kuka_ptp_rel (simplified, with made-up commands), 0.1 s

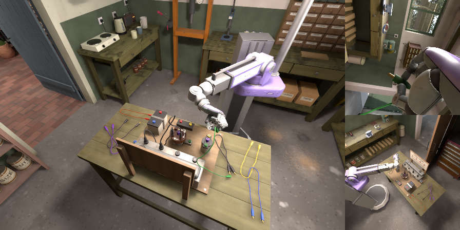R joints 48 92 110 -101 84 31, 635 -327 1159, 91 0 -42, 12 96 25, 0, tips 18 36 104, 19 58 104, 7 32 70, -8 29 65, -17 31 57. Torso joints 706. Base. Camera 1117 -471 1762, -69 -9 -72, -11 99 -2

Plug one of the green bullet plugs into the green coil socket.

PTP_REL {A1 0.73, A2 -1.43, A3 -8.7, A4 -0.40, A5 -0.79, A6 -5.32}
